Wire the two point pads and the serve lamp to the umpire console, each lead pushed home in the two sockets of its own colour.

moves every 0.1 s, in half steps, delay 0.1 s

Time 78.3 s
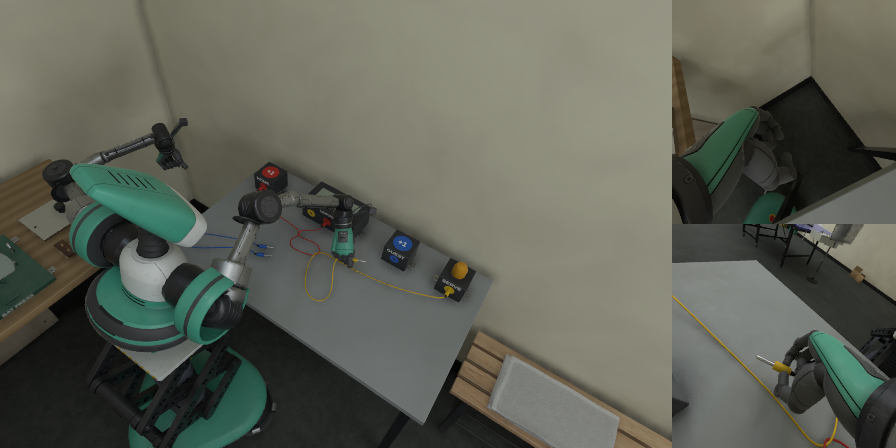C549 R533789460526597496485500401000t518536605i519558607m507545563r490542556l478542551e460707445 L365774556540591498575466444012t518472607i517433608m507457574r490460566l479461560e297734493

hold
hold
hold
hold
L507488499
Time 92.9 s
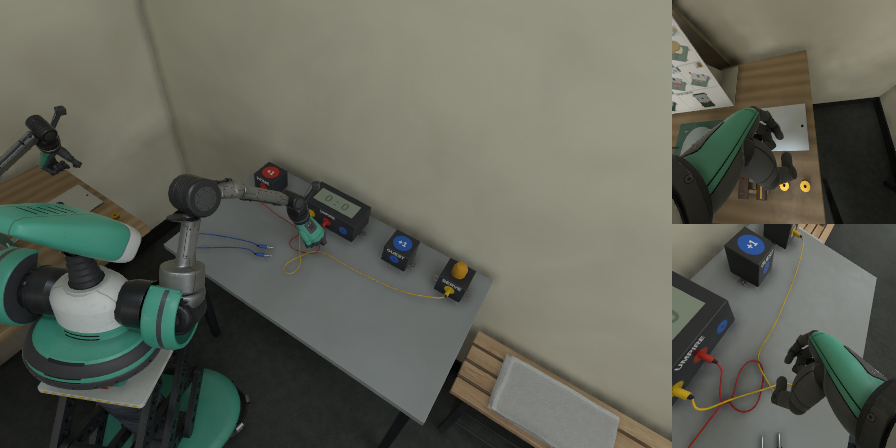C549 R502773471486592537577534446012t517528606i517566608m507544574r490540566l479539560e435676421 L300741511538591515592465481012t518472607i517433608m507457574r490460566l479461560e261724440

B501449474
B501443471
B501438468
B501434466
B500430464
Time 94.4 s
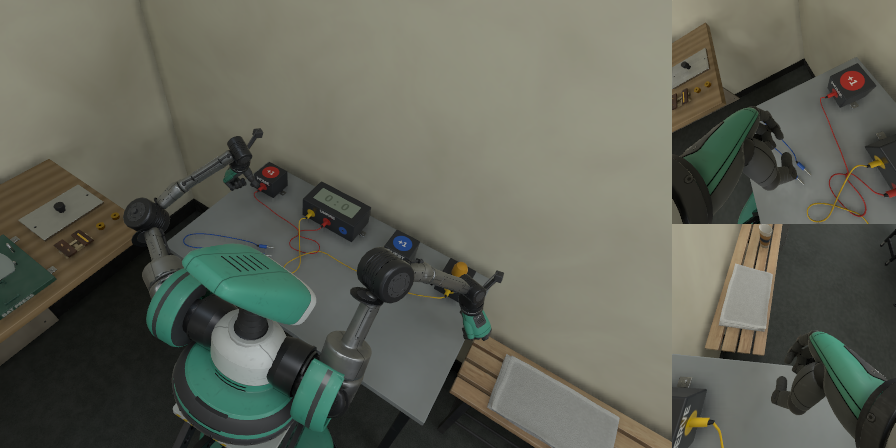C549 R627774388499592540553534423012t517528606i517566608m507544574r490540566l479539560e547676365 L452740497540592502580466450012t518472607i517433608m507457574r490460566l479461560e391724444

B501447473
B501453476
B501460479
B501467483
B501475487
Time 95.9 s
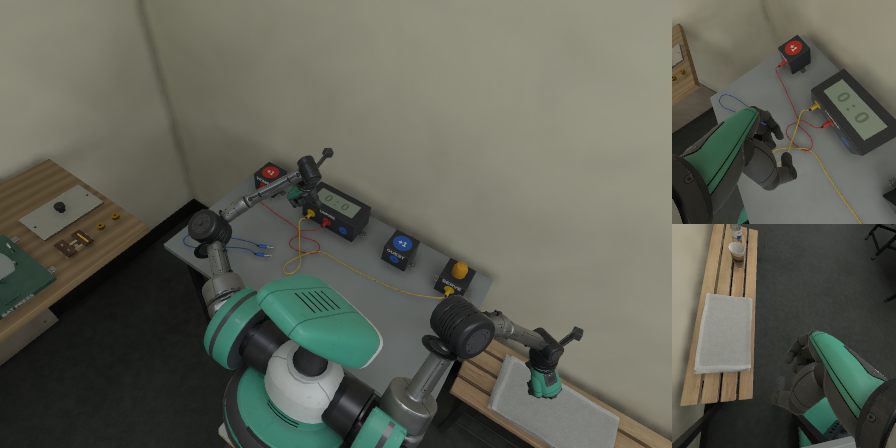C549 R658774354504592540545534417012t517528606i517566608m507544574r490540566l479539560e573676343 L496740482540591497574466442012t518472607i517433608m507457574r490460566l479461560e425724437

E577470
E590466
E578471
hold
hold
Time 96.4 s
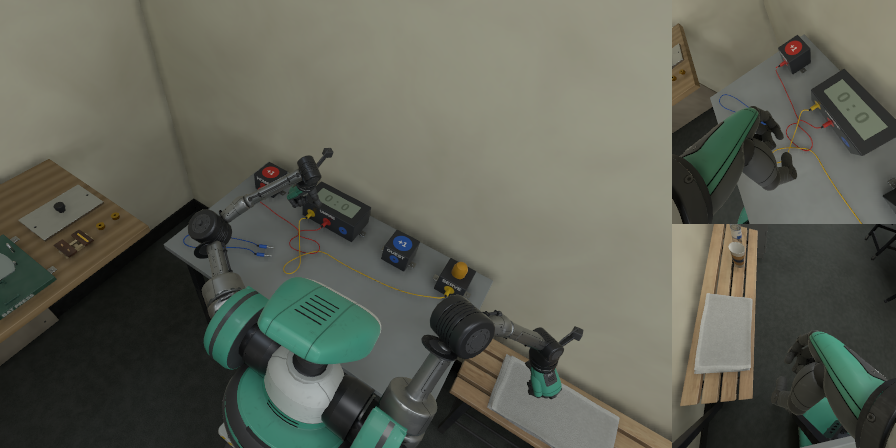C549 R658774354504592540545534417012t517528606i517566608m507544574r490540566l479539560e573676343 L496740482540591497574466442012t518472607i517433608m507457574r490460566l479461560e425724437

hold
hold
hold
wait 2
L488512497503506501500
L474526496504514505500
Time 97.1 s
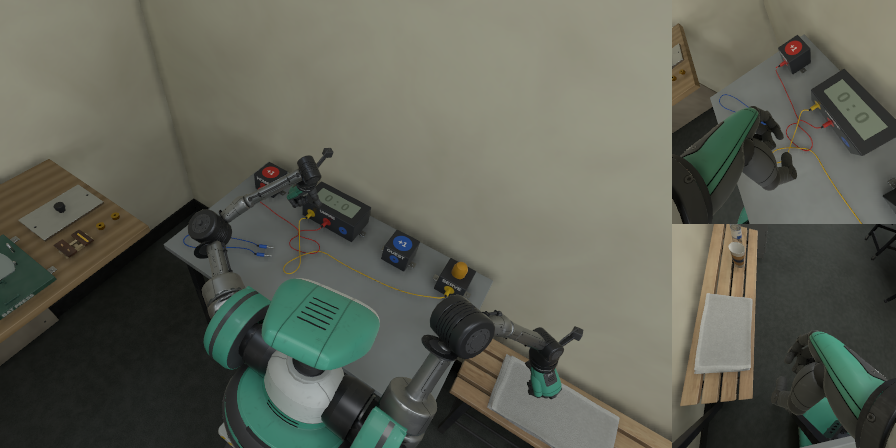C549 R658774354504592540545534417012t517528606i517566608m507544574r490540566l479539560e573676343 L496740482540591497573466441012t518472607i517433608m507457574r490460566l479461560e424724436

L454544494508524508500
L442556493510532509500
L430568489512538508500
L425574487512540508500
L420578487515542509500
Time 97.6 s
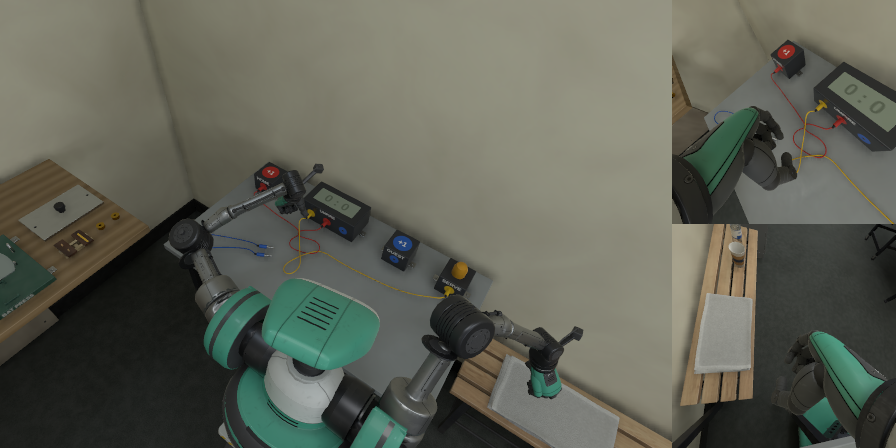C549 R658774354503592540545534417012t517528606i517566608m507544574r490540566l479539560e573676343 L482754480533594495558476422012t518472607i517433608m507457574r490460566l479461560e406730425

L420580487517542508500
L420580487518542505500
L420578487517542504500e431500393
L423580488517544504500e442498392
L427584488518544501500e455492397
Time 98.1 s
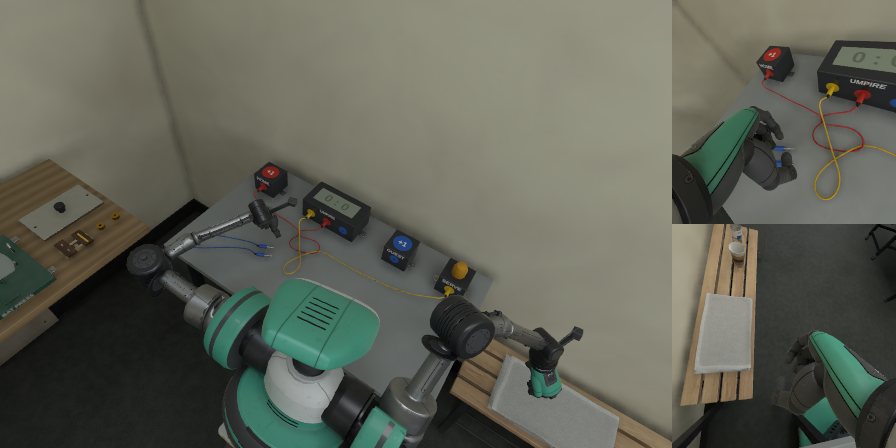C549 R658774354503592540545534417012t517528606i517566608m507544574r490540566l479539560e573676343 L462774477526597498527490404012t518472607i517433608m507457574r490460566l479461560e387730400

L437592490518542501500e470486417
L448596492519540498500e482488440
L467590495514534498500e490494467
L481572497510524498500
L493550499506514499500
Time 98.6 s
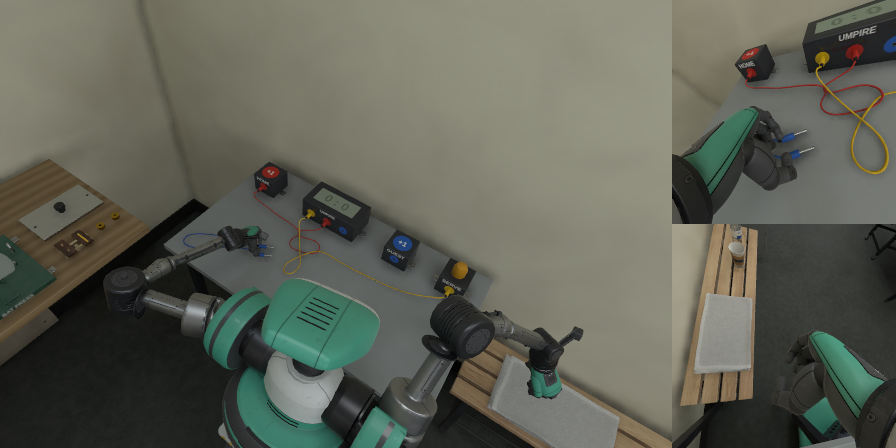C549 R658774354504592540545534417012t517528606i517566608m507544574r490540566l479539560e573676343 L449797475526597502493504400012t518472607i517433608m507457574r490460566l479461560e382728387

L498528501
L500512500
L500504500
hold
hold
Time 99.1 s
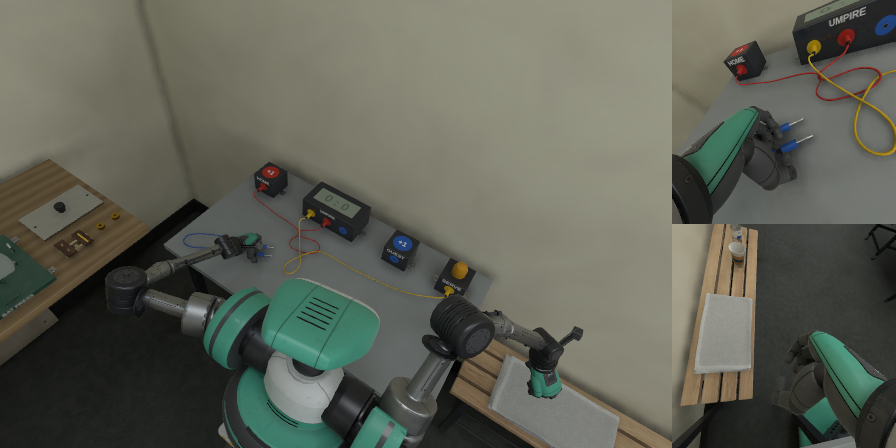C549 R658774354504592540545534417012t517528606i517566608m507544574r490540566l479539560e573676343 L449802475526596503489506401012t518472607i517433608m507457574r490460566l479461560e383728388

hold
hold
L501498502
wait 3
L503506501
L504512500499500498500t500496498i500504498m500500499r500500499l500500499
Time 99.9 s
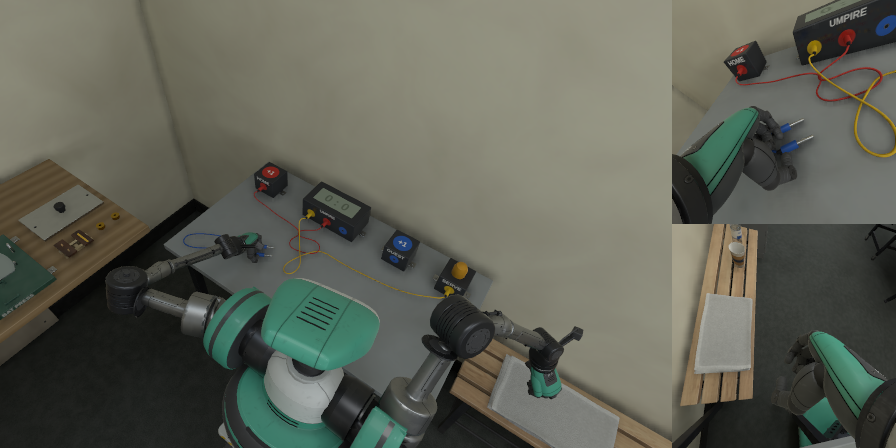C549 R658774354504592540545534417012t517528606i517566608m507544574r490540566l479539560e573676343 L449803475526596503489506401012t518472607i517433608m507457574r490460566l479461560e383728388

L503516501t500498500i500502500m499500500r500500501l500501500
L501516502t500497499i500503499r500500499
L500512500t501491497i502508497m500500498r500500498l500500498
L501512497t502483492i503515493m500500497r500500497l501500497
Lt502480490i503517491m500500497r500500497l501499497
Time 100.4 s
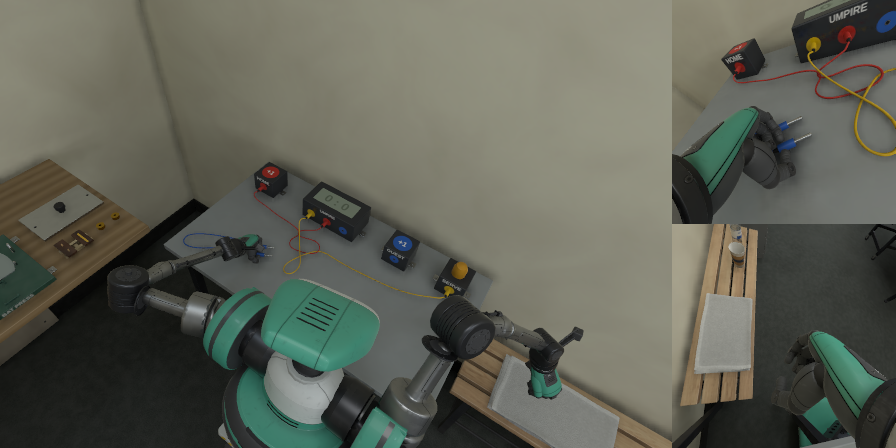C549 R658774354504592540545534417012t517528606i517566608m507544574r490540566l479539560e573676343 L449806475527596503489507401002t518465605i519440605m506457572r490460564l478461558e383729390

Lt502482490m500500497r500500497l501499497
L500500500t502481489i502517490m500500497r500500497
Li502518489m500500497r500500497l500500498
Lm500500497r500500497l500500498
Lm500500497l500499498
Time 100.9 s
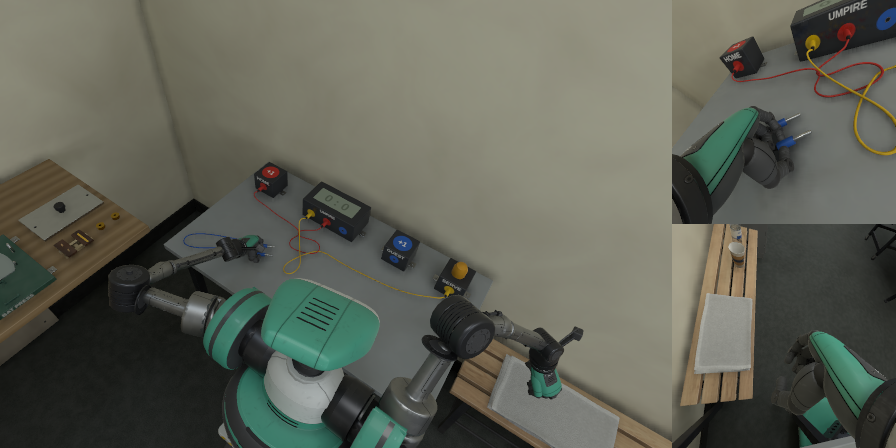C549 R658774354504592540545534417012t517528606i517566608m507544574r490540566l479539560e573676343 L450806475527596503489506401000t518462605i519440607m506457568r490460559l479460554e383729390

L500496500i503519488m500500497r500499497l500499498
L500488500
L500474500m500499498l500499498
L500464500
L500462500m500499498r499499499
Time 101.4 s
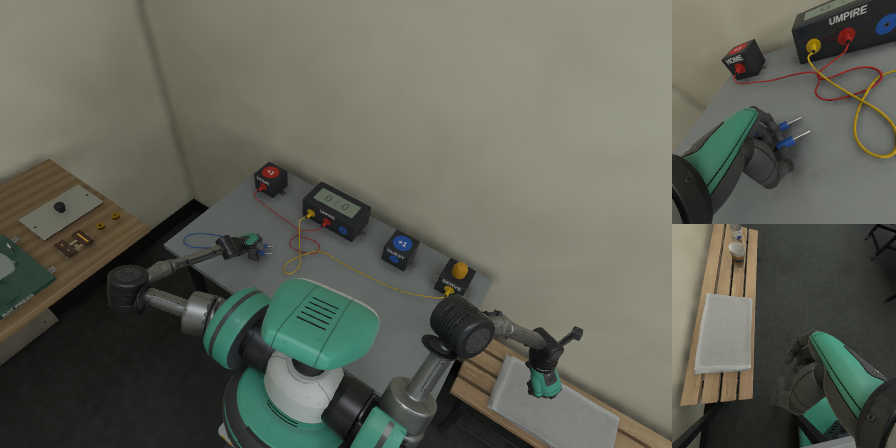C549 R658774354504592540545534417012t517528606i517566608m507544574r490540566l479539560e573676343 L450802475527596503489506401000t518462605i518440607m506456564r490459557l478459551e383728388

L500466500
L500478500
hold
hold
hold
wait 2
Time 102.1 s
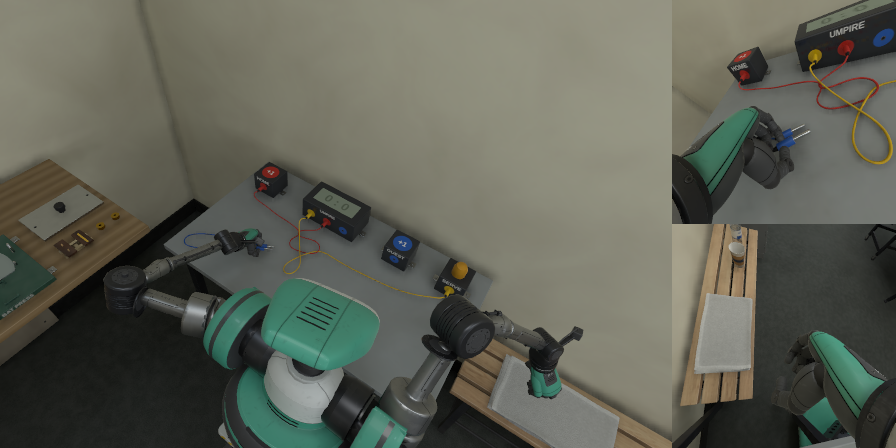C549 R658774354504592540545534417012t517528606i517566608m507544574r490540566l479539560e573676343 L450797475527596503489506401000t518462605i518440607m506456563r490458556l478458551e382727387

L513492501498492501500t502482488i505520486m500499500r500499500
L530482504494484501500
L553472507489474500500i505520485
L567470508487468501500
L584470507485460500500
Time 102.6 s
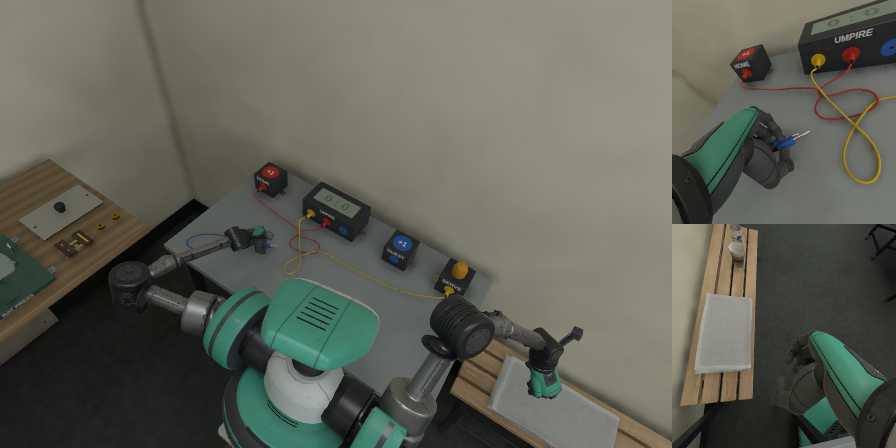C549 R658774354504592540545534417012t517528606i517566608m507544574r490540566l479539560e573676343 L459793476526596501505500400000t519463605i518440607m506455563r490457556l478458551e385729395

L595474507484456498500
L603482505483454496500
L604490503483454496500
L604496503482454495500
L601500502483454492500
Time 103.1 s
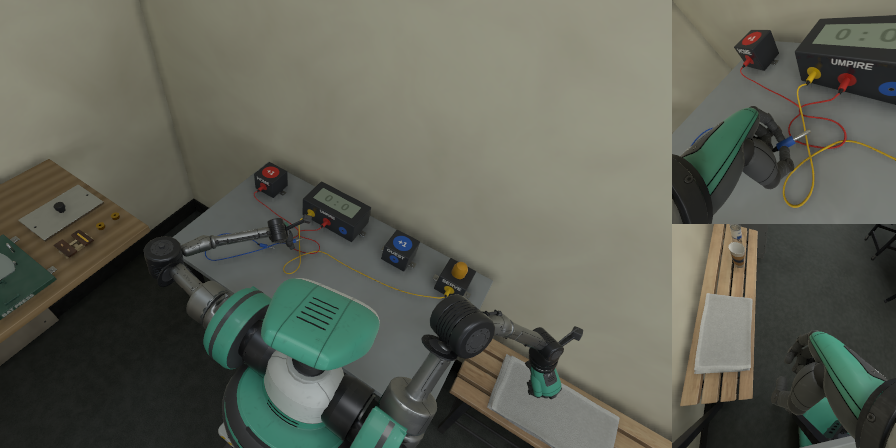C549 R658774354504592540545534417012t517528606i517566608m507544574r490540566l479539560e573676343 L484789478530595498542485411000t519463605i518440607m506455563r490457556l478458551e402733421

L601506502485454491500e601508580
L600514504485454491500
L595526509486454489500
L589538514488456488500
L569536522492464491500
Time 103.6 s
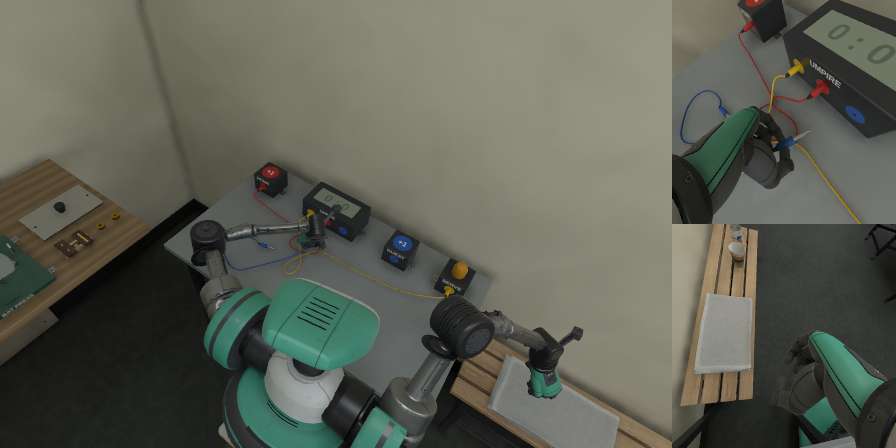C549 R658774354504592540545534417012t517528606i517566608m507544574r490540566l479539560e573676343 L508794480539592500571470436000t519463605i518440607m506455563r490457556l478458551e427737438

L550522529494474492500
L529510527498486495500
L515502520
L505498511
hold
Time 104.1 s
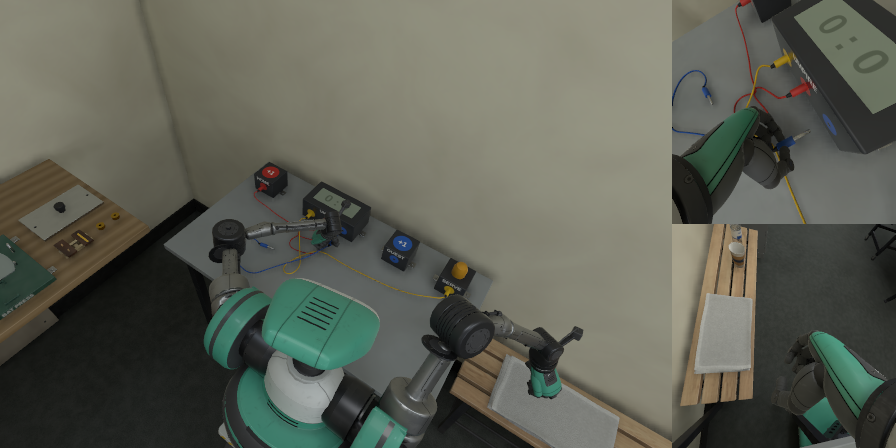C549 R658774354504592540545534417012t517528606i517566608m507544574r490540566l479539560e573676343 L516797485542591502577466446000t519463605i518440607m506455563r490457556l478458551e437739440

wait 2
Lt501482489i505521484
hold
L503498501
L506498504500502500500
L510498507
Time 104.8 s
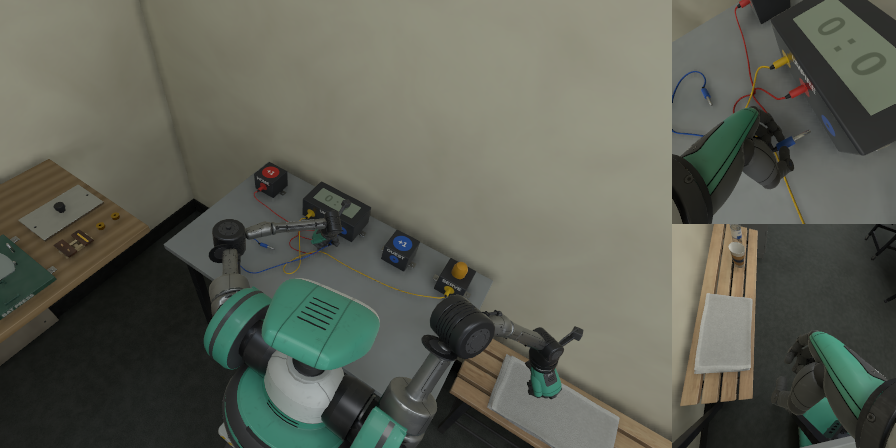C549 R658774354504592540545534417012t517528606i517566608m507544574r490540566l479539560e573676343 L516797486542591502577466446000t518463605i518440607m506455563r490457556l478458551e437739441

L510498509500502500500
L510496507500502500500
L508496508
L508498508500502500500
L508498508
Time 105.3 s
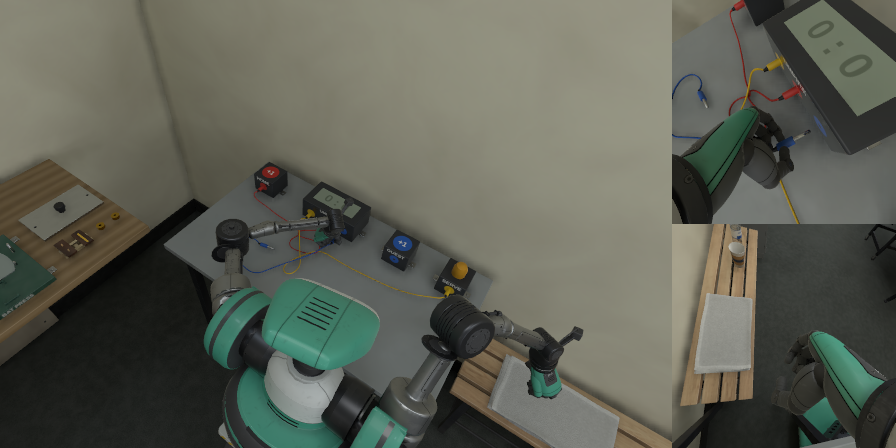C549 R658774354504592540545534417012t517528606i517566608m507544574r490540566l479539560e573676343 L519796488542591502576466445000t518463605i518440607m506455563r490457556l478458551e440739441

L507498510e510492502
L507498510
L506500508
L506500508
L506500508
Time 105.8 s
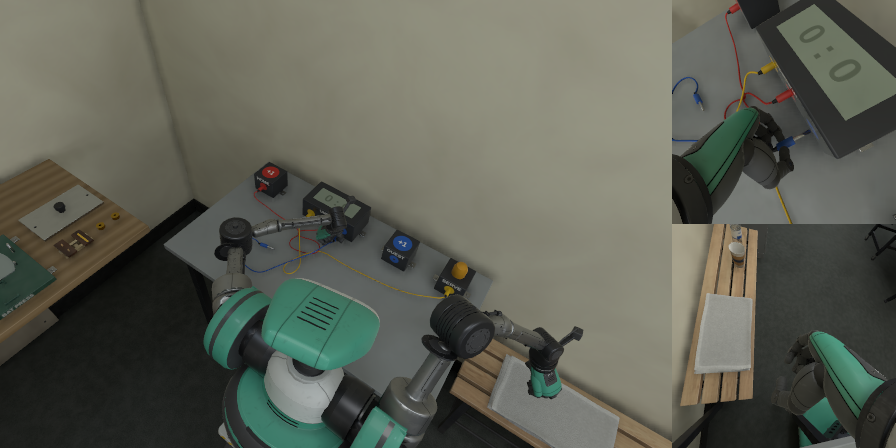C549 R658774354504592540545534417012t517528606i517566608m507544574r490540566l479539560e573676343 L520796490542591501576466444000t518463605i518440607m506455563r490457556l478458551e442738442

L506498508
L506500508
L507498510
L508498509
L507498510
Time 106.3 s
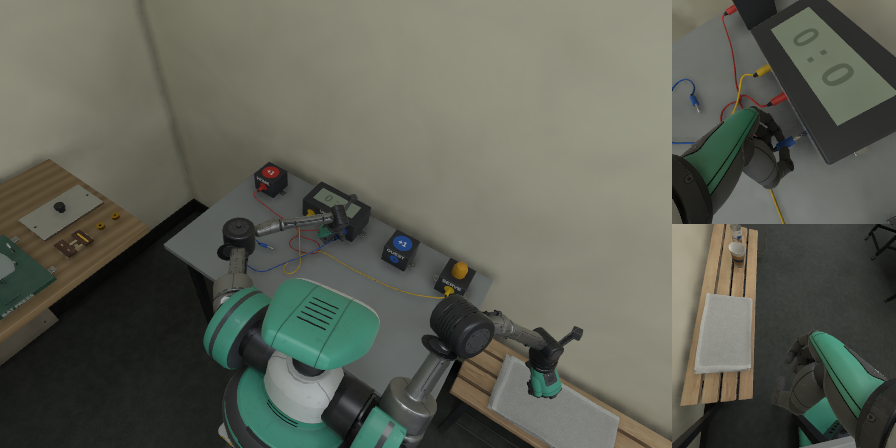C549 R658774354504592540545534417012t517528606i517566608m507544574r490540566l479539560e573676343 L522796492542591501576466444000t518463605i518440607m506455563r490457556l478458551e444738442

L506498508
L507498510
L509498511
L509498511
L509498511
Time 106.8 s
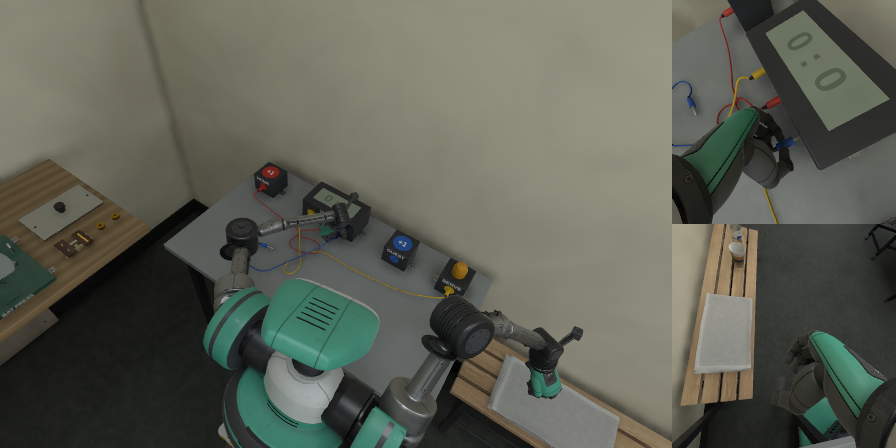C549 R658774354504592540545534417012t517528606i517566608m507544574r490540566l479539560e573676343 L523796494542591501576466445000t517463605i518440607m506455563r490457556l478458551e447739442

L509498511
L510498513i505521483
L511498515
L513498514
L513498514
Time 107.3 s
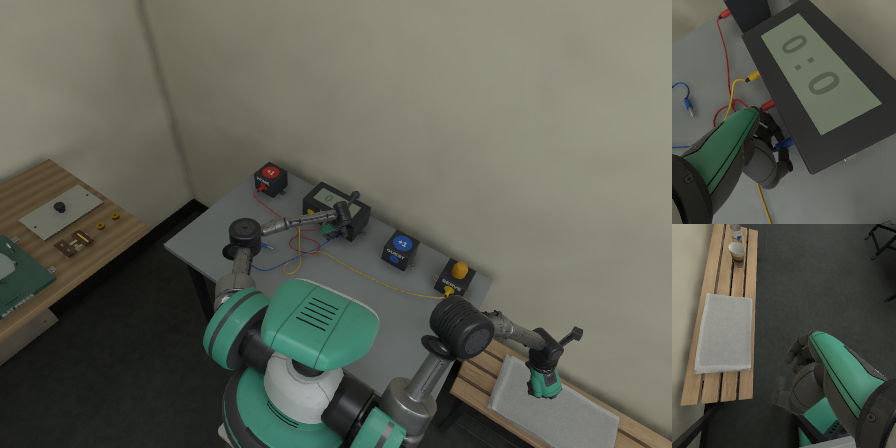C549 R658774354504592540545534417012t517528606i517566608m507544574r490540566l479539560e573676343 L524797497542591501576466445000t517463605i518440607m506455563r490457556l478458551e449739442

L510496513t503483490
L511496515
L512496517
Lt505481487i504520487
L510496513
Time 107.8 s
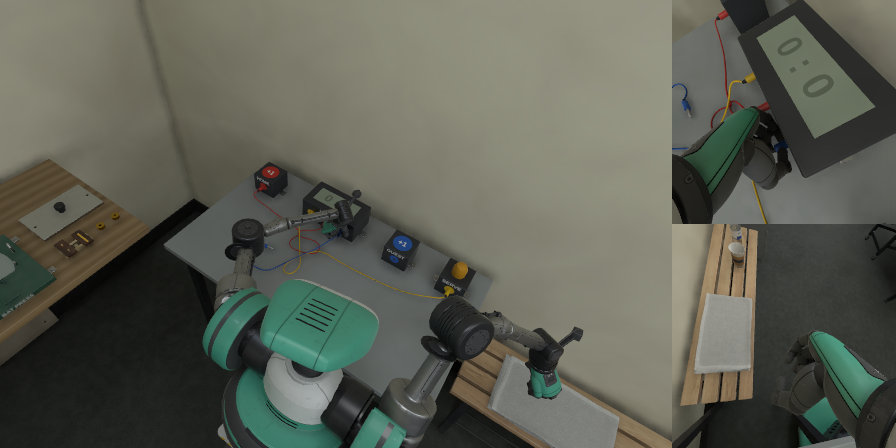C549 R658773354504592540545534417012t517528606i517566608m507544574r490540566l479539560e573676343 L525797498542591501576466445000t514463605i518440607m506455563r490457556l478458551e451739442

hold
hold
L507496510502502499500
L505496507
L504496505
L503496501
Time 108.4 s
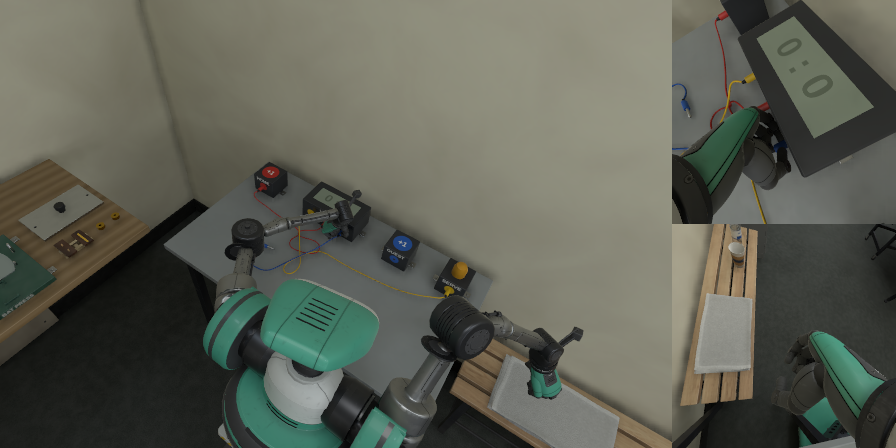C549 R658773354504592540545534417012t517528606i517566608m507544574r490540566l479539560e573676343 L525797498542591502576466445000t514462605i519440607m506455563r490457556l478458551e450739442

L502496499
L501496497
hold
hold
L499496498
L498496496
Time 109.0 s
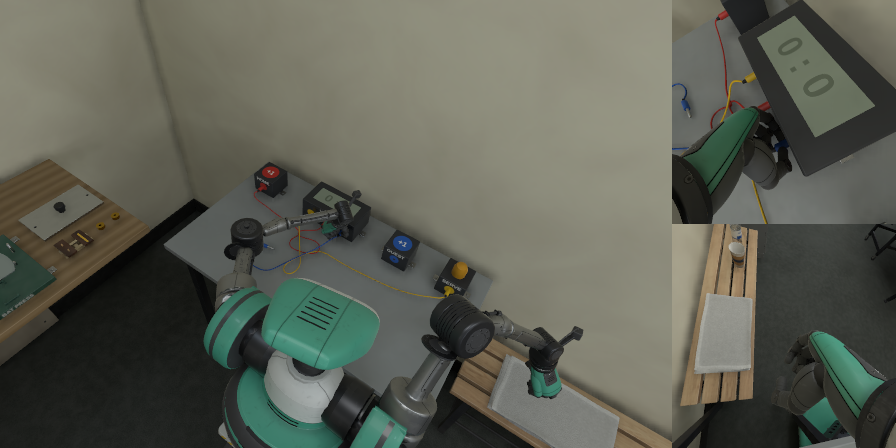C549 R658774354504592540545534417012t517528606i517566608m507544574r490540566l479539560e573676343 L525797497542591502576466444000t516462605i519440607m506455563r490457556l478458551e449739442

hold
hold
Lt503485492i503516490
Lt501495497i501506497
Lt500501500i501500500
L496494495i501499500
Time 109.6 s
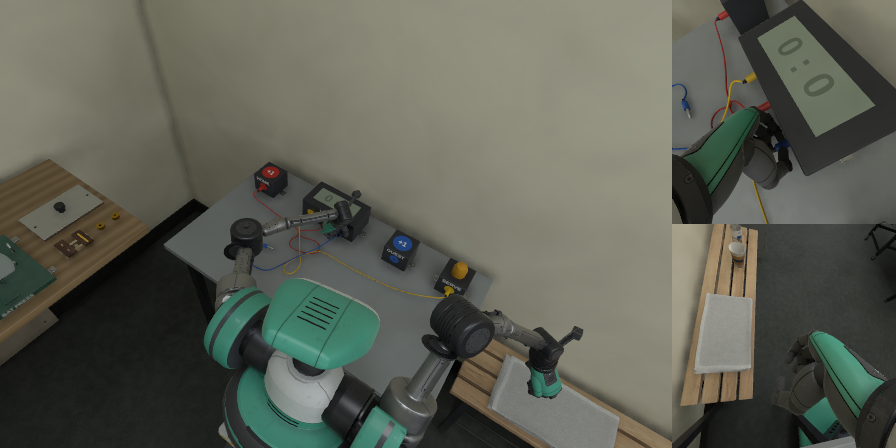C549 R658774355504592540545534417012t517528606i517566608m507544574r490540566l479539560e573676343 L525796497542591502576466444001t516463605i518440608m506455563r490457556l478458551e449739442

L490488493t500502500i500498500
L485480491t500503501i500498500
L473470483501506502500t500507500i499495499m500501502r500501501l500501501
L457462471502512504500t500507501i499497500m500501505r500501504e445478494
L441462454504526505500t501505501i499498500m500500506l501502505
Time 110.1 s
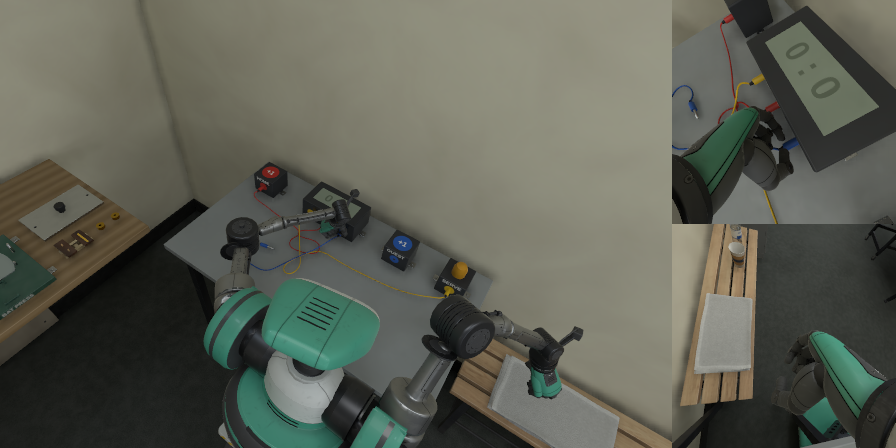C549 R658774354504592540545534417012t517528606i517566608m507544574r490540566l479539560e573676343 L521792494541591501574467442008t516468605i519435607m506455564r490458557l478459551e442737442

L431468441507540506500m500500506r500501507l501501504
L422476436508548508500t501501500m500500506
L416482443510550509500t500501500m500501505r500501505l501501503
L407490458510550509500r500500502
L399494474510548507500r500500502l500501503
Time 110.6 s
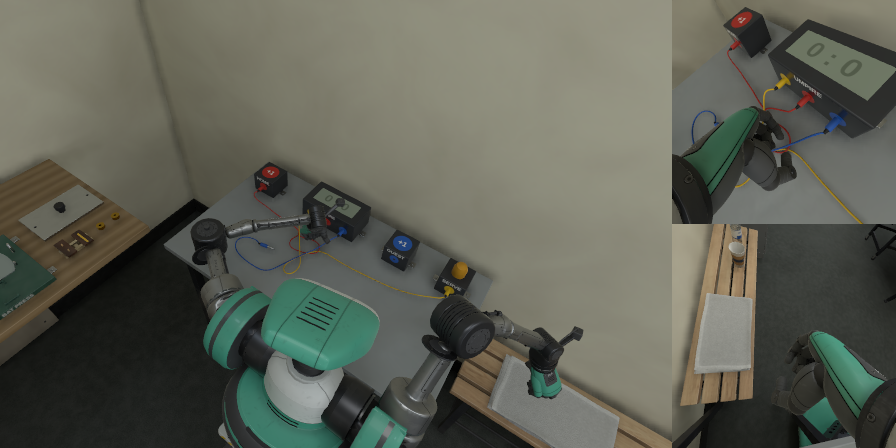C549 R658774354503592540545534417012t517528606i517566608m507544574r490540566l479539560e573676343 L502785480535594494551476417012t517472606i518434608m506456573r490460565l479461557e415734432

L396496493511548504500m500500501
L396500506512548503500
L395502515512548503500
L395502520512548503500
L396504521513548501500e444498417
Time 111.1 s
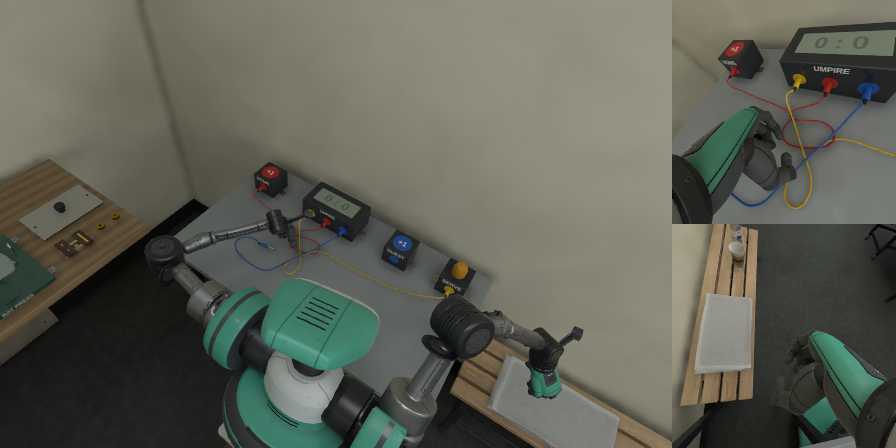C549 R658774354504592540545534417012t517528606i517566608m507544574r490540566l479539560e573676343 L476785480528596491513487402012t517472606i518434608m506456574r490460566l478462559e393731411

L398512521513548499500
L406530519513550499500
L418552516513548499500
L442562512512538497500
L468558507508526499500
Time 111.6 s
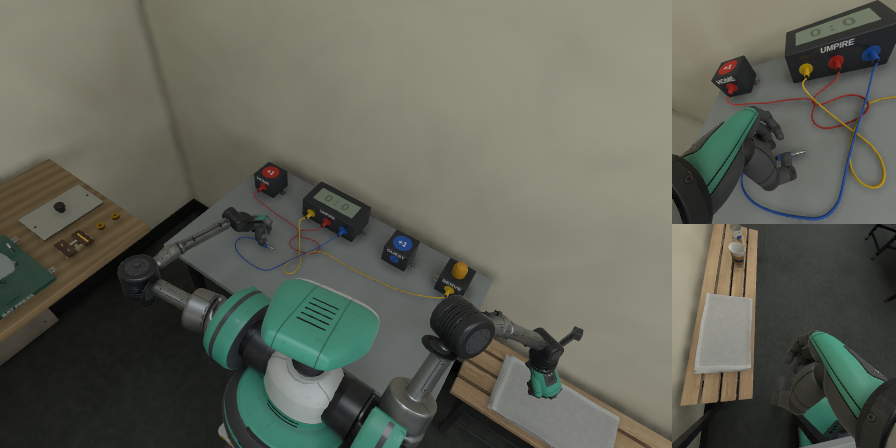C549 R658774354504592540545534417012t517528606i517566608m507544574r490540566l479539560e573676343 L453793484525596490472497404012t517472606i518434608m506456574r490460566l478462559e386731398

L487542501504514500500
L497526499503506501500
L499512498
L500506500
hold
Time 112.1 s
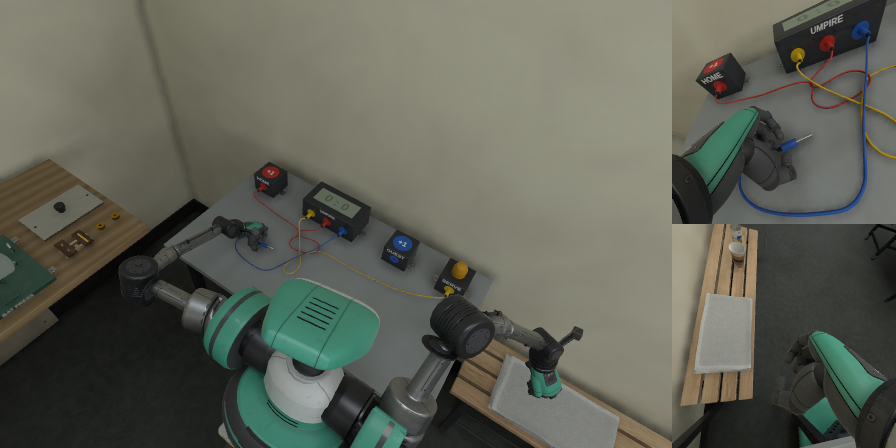C549 R658774354504592540545534417012t517528606i517566608m507544574r490540566l479539560e573676343 L450801485524597491464500407012t517472606i518434608m506456574r490460566l478462559e386731399

hold
hold
L503506503500502500500t501498500i500502500
L505514507500504500500t500497499i500503499r500500499l501499500
L505522507t500498500i500502500r500501500
L503524503t500497499i500504499m500500499r500500499
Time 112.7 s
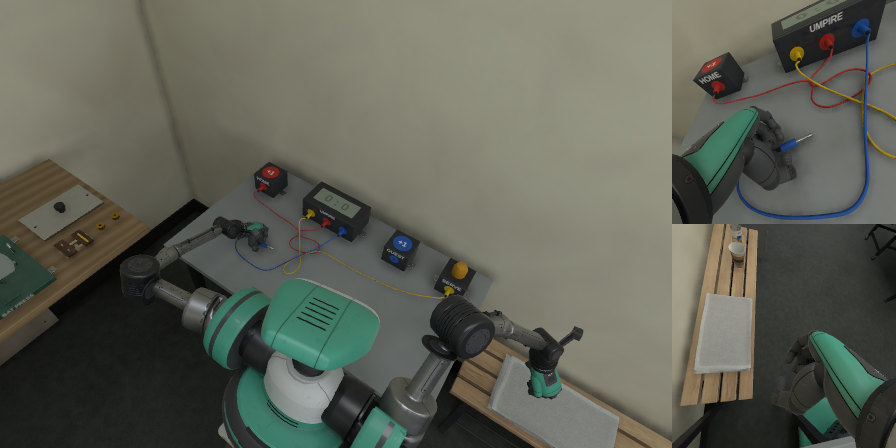C549 R658774354504592540545534417012t517528606i517566608m507544574r490540566l479539560e573676343 L451803486524597490462500407009t517470606i518436607m506456574r490460566l479461559e387732401

L501520502t500500501i500502501m500500501r500500501l500500501
L500510500t500497500i500505500m500500501r500499500
L500504500t500497501i500504501m500500501r500500501
Lt500496500i501505500
Lt500498500i500503500
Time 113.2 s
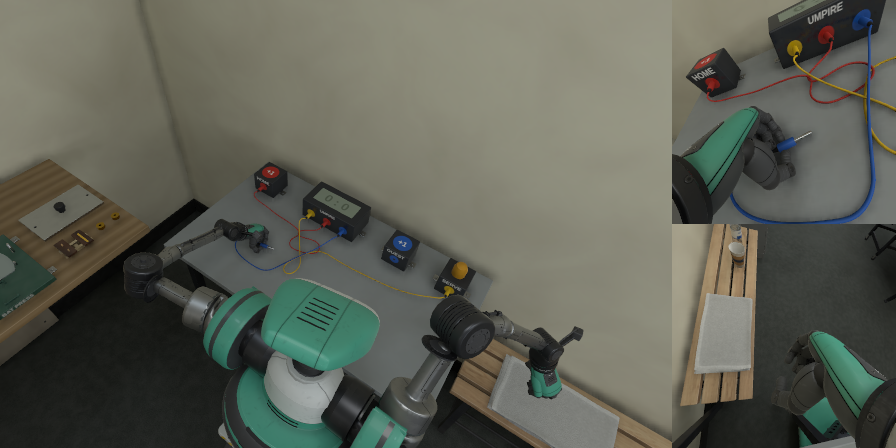C549 R658774354504592540545534417012t517528606i517566608m507544574r490540566l479539560e573676343 L451806486524597491462500407004t518467606i518440608m506457575r490460567l479461560e388732402

Lt501493496i502508495m500500498r500500498l500500499
Lt502485491i503515490m500500497r500500497l500500497
Lt502480487i504519486m500500497l501500497
L502496499t502481489i503518488m500500497r500500497
L501488497t503481489i504520488m500500497r500500497l501499497
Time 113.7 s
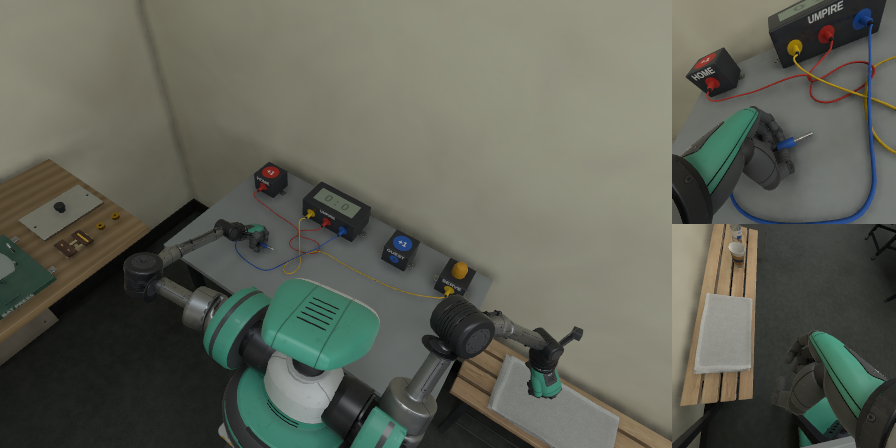C549 R658774354504592540545534417012t517528606i517566608m507544574r490540566l479539560e573676343 L451807486524597490462500407000t518464604i519442606m506457572r490460564l479461557e388732402

L500474500t502483491i503518489m500500497r500500497
L500464500t502487494i503515492m500500497r500500497
L500460500t501491496i502511494m500500497r500500497l500500498e496504491
L500464500t501492496i502510495m500500497l500500498e496506491
L500478500m500500497r500499497l500500498
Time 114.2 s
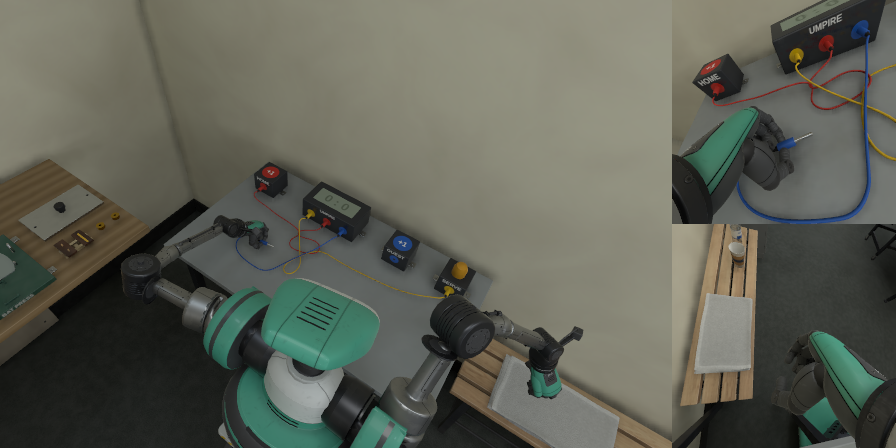C549 R658774354504592540545534417012t517528606i517566608m507544574r490540566l479539560e573676343 L451800486524597490462500407001t517465605i518442607m506456567r490460560l479460554e387732400

L500490500500502500500m500500497l500499498
hold
Lm500499498r500499499
hold
L509496496498496501500
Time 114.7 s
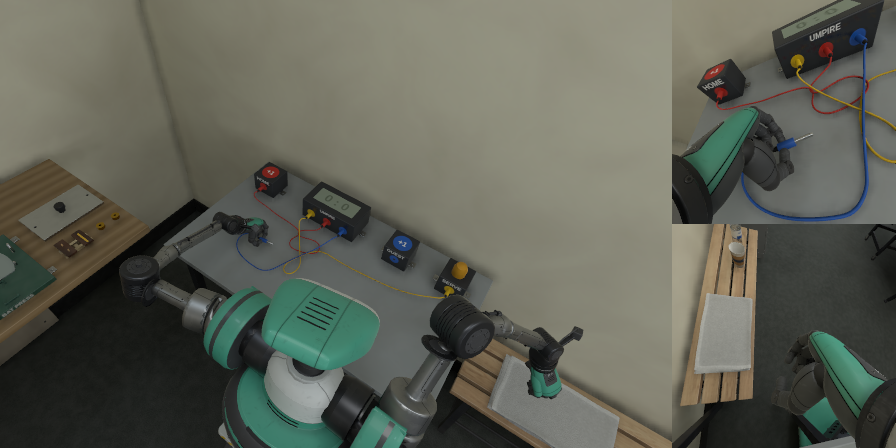C549 R658774354504592540545534417012t517528606i517566608m507544574r490540566l479539560e573676343 L451798486524597490462500408001t517465605i519442608m506456563r490459557l479459551e386732399

L523490492496490502500m500499500r499499499l500499499
L545482487495484502500
L566476480490478502500
L582472473488472503500
L594470470488466503500t502489494i502512493r500499500
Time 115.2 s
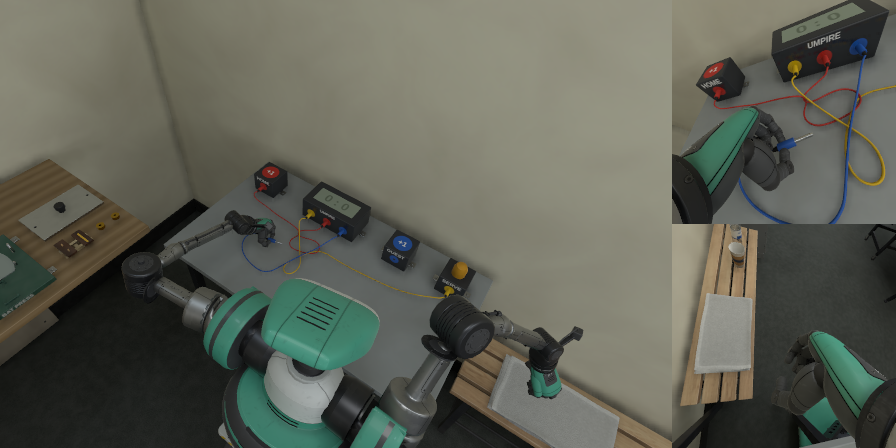C549 R658774354504592540545534417012t517528606i517566608m507544574r490540566l479539560e573676343 L463793482524596488476494403002t517465605i519442608m506455563r490458556l478458551e388731403

L601474467486462504500t503487493i503514492
L604478463486462502500t502485492i503515490
L603484461485462500500t503483491i504517489
L603488461485462500500t502481489i504519487
L604492459485462500500t503480488
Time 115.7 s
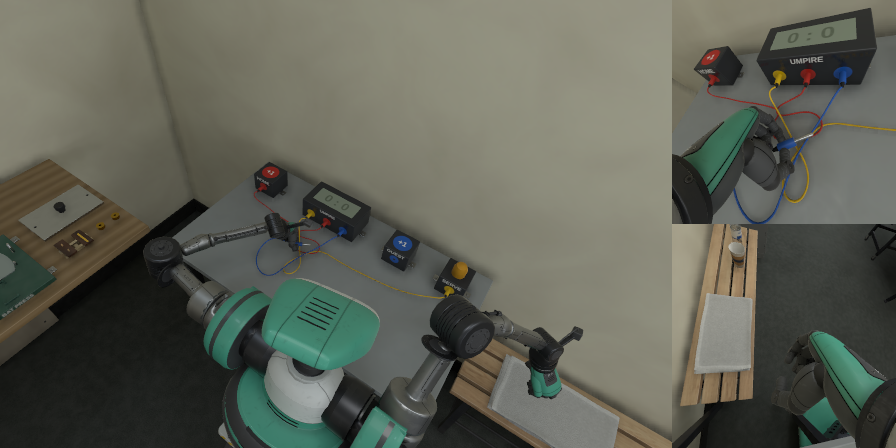C549 R658774354504592540545534417012t517528606i517566608m507544574r490540566l479539560e573676343 L489788473527595485508482402001t518465605i519443607m506455563r490457556l478458550e400733420

L604496459486462497500e585500574
L603498457486462497500i504519487e593498568
L602498458486462497500
L603500455485462496500
L602502458486462493500
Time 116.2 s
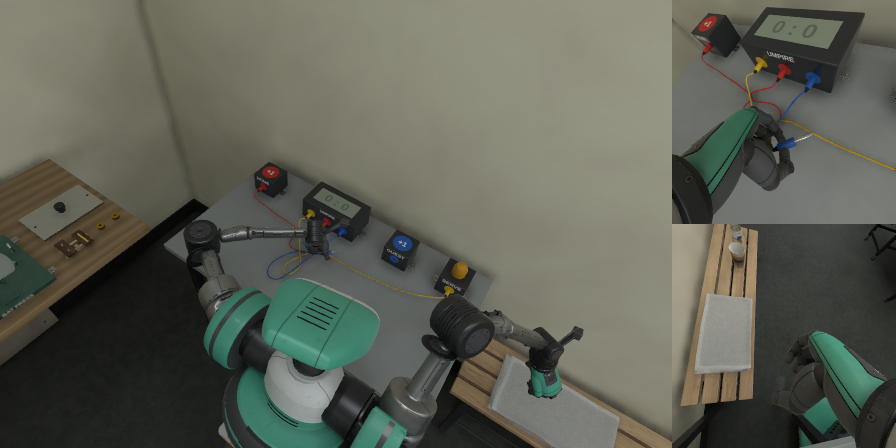C549 R658774354504592540545534417012t517528606i517566608m507544574r490540566l479539560e573676343 L515788463534592483539470413001t518465605i519443607m506455563r490457556l478458550e424734437

L602502458488462492500
L602506458488462492500e608504527
L602508460488462492500
L601512462490462491500
L600522465490462491500
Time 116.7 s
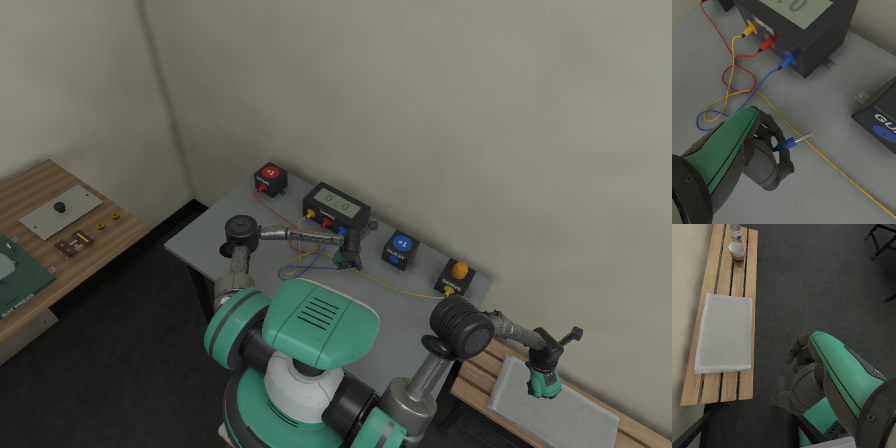C549 R658774354504592540545534417012t517528606i517566608m507544574r490540566l479539560e573676343 L542789453545588487562458433001t518465605i519443607m506455563r490457556l478458550e451736443

L598534470491462489500
L588536486493466488500e586520487
L570530504494474492500
L545516518498484495500
L525506517
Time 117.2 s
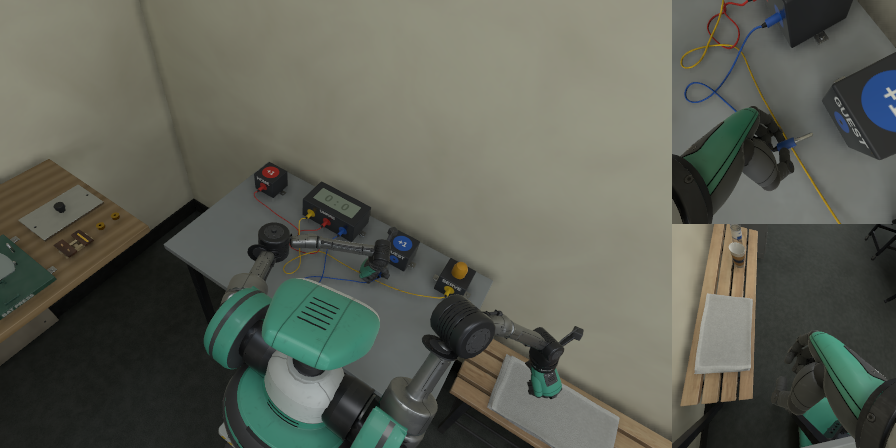C549 R658774354504592540545534417012t517528606i517566608m507544574r490540566l479539560e573676343 L562797451553584494573450454001t518465605i519443607m506455563r490457556l478458550e471741440

L511498515t503482490i504518488
Lt502486493i503514491m500500499r500499499
L500498504t502491496i502510494r500499498l500500499
Lt502492497i502509495r500499499
hold
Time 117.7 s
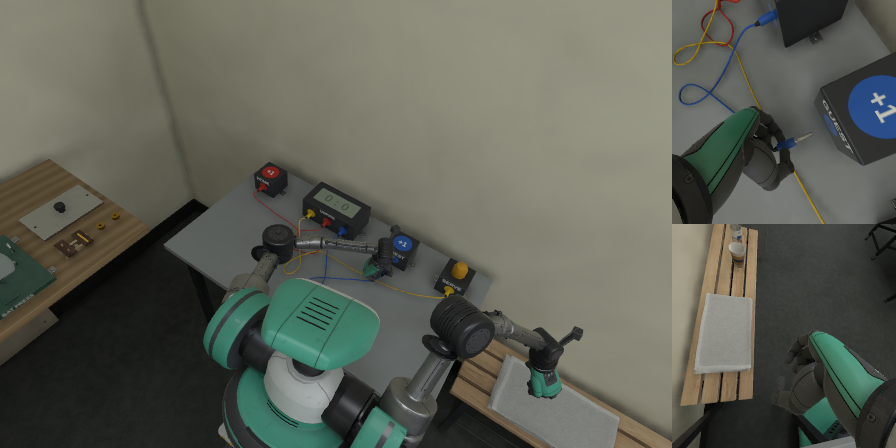C549 R658774354504592540545534417012t517528606i517566608m507544574r490540566l479539560e573676343 L563797453554584495573450454002t518465606i519443607m506455562r490456555l478458550e472741440

Ll500500501
hold
L500500500
L503500503500498500500
L505500507
L508500508
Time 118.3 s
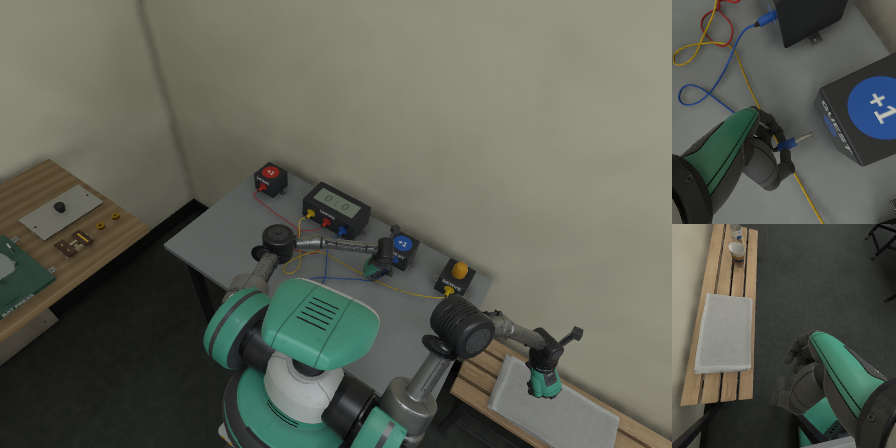C549 R658774354504592540545534417012t517528606i517566608m507544574r490540566l479539560e573676343 L564797454554584496574450455002t518466606i519443607m506455562r490456555l477458550e473741439

L506500508500498500500
L507500510
L507500510
L507500510
L506500508
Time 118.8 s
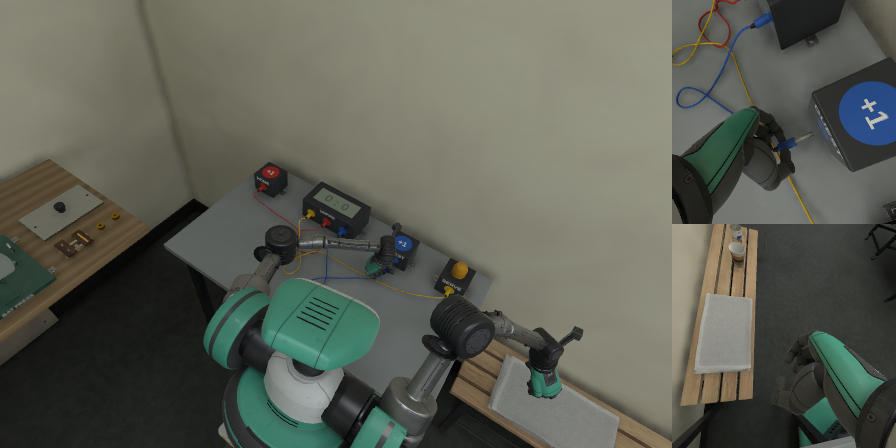C549 R658774354504592540545534417012t517528606i517566608m507544574r490540566l479539560e573676343 L565797456554584496574450455002t518466606i519443607m506455562r490456555l477458550e475741439

L506500508
L506500508
L507498510
L507498510
L507498510
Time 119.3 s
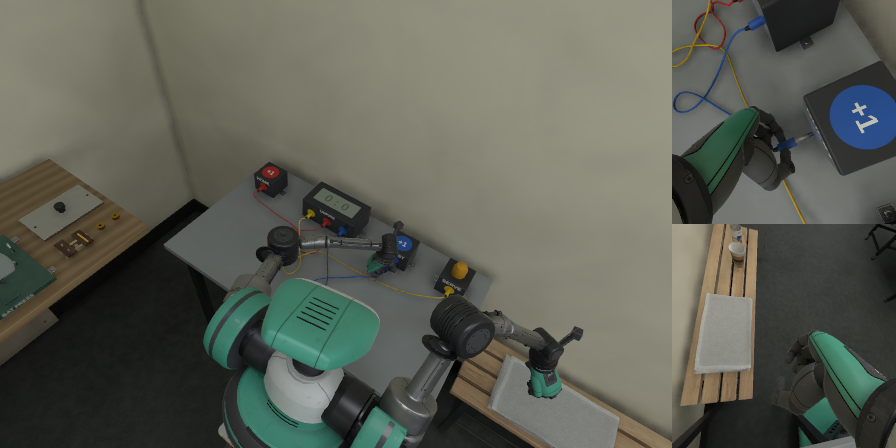C549 R658774354504592540545534417012t517528606i517566608m507544574r490540566l479539560e573676343 L567797459554584496574450455002t518466606i519443607m506455562r490456555l477458550e477741438

L506500508
L506500508
L506498508
L507498510
L507498510
